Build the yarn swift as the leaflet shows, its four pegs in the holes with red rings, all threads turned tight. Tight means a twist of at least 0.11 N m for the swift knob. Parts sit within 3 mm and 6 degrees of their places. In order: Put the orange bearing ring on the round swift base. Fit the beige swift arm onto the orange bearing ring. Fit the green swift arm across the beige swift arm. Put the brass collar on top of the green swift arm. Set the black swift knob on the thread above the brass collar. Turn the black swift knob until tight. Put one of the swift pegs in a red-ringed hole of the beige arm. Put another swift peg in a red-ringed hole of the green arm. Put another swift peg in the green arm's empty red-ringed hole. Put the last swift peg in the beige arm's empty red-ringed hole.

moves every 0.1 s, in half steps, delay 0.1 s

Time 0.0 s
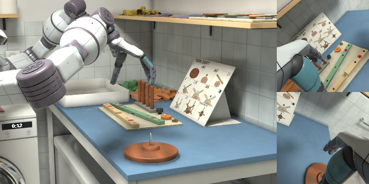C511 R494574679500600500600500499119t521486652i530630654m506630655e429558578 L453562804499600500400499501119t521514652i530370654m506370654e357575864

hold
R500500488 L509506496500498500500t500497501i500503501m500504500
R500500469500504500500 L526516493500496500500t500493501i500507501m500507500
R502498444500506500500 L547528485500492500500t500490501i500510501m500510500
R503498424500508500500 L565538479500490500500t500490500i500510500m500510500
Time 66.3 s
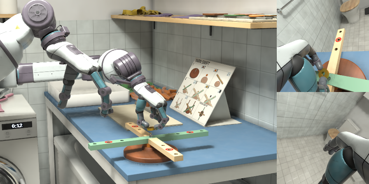C511 R464567540500600500587500450119t521486652i530630654m506630655e347572523 L512615654500600501414500551011t524465634i526423635m509444578e448574774

L499510502
L499512502
L499510502
L499512502
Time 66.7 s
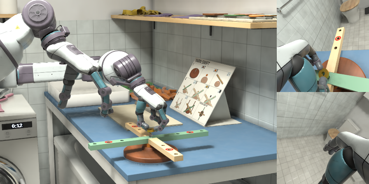C511 R464567540500600500587500450119t521486652i530630654m506630655e348572523 L511617654500600501414500551011t524465634i526423635m509444578e448575775

L500512500
L500512500
L500512500
L500512500
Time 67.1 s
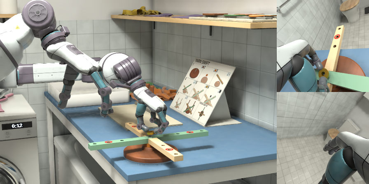C511 R464567540500600500587500450119t521486652i530630654m506630655e348572523 L511619654500600501414500551011t524465634i526423635m509444578e447577775

L500500500
hold
hold
hold
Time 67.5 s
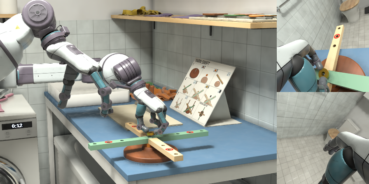C511 R464567540500600500587500450119t521486652i530630654m506630655e347572523 L511620654500600501414500551011t524465634i526423635m509444578e447577775

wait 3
L500502500
L500508500
L500512500
L500516500
L501514498
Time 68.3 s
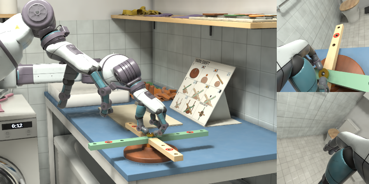C511 R464567540500600500587499450119t521486652i530630654m506630655e348572523 L511621654500600501414500551011t524465634i526423635m509444578e447578775

L500510500
hold
L501510498
hold
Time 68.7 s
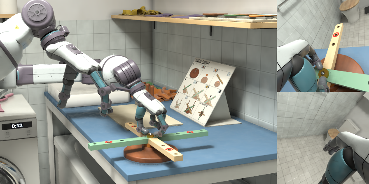C511 R463567540500600500587499450119t521486652i530630654m506630655e347572523 L511622654500600500414500551011t524465633i526422635m509444578e447579775

L503502499
hold
L501502498
hold
hold
